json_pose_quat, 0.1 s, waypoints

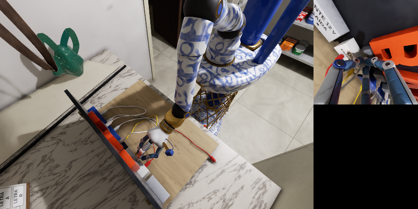R 675 146 149, 87 3 -50, 33 -79 52, 7, tips 0 -13 145, 6 3 142, -12 7 145. Base. Camera 678 315 772, -28 -44 -85, -79 61 -6
{"arm": {"position": [0.675, 0.146, 0.149], "rotation": [0.148, 0.817, 0.288, 0.478], "gripper": 0.007, "thumb": [0.000, -0.013, 0.145], "index": [0.006, 0.003, 0.142], "middle": [-0.012, 0.007, 0.145]}, "base": [0.000, 0.000, 0.000]}

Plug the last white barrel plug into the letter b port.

{"arm": {"position": [0.678, 0.147, 0.150], "rotation": [0.148, 0.816, 0.287, 0.479], "gripper": 0.000, "thumb": [0.000, -0.003, 0.140], "index": [0.001, 0.000, 0.139], "middle": [-0.002, -0.004, 0.138]}}
